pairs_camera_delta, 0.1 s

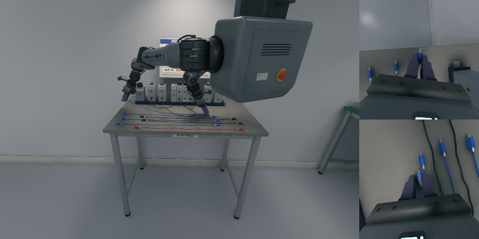R 192 -51 1202, 48 82 33, -13 43 -89, 21. L -407 -151 1250, -50 71 49, 25 -42 87, 13. Base. Camera 504, 2 -90 -44

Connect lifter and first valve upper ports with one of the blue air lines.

R: position x=+2 y=+6 z=+4 rotation rx=+0.0 ry=+0.4 rz=+0.2 | L: position x=+0 y=+0 z=+0 grip=-13 | base forward=+0 left=+0 turn_left=+0.0
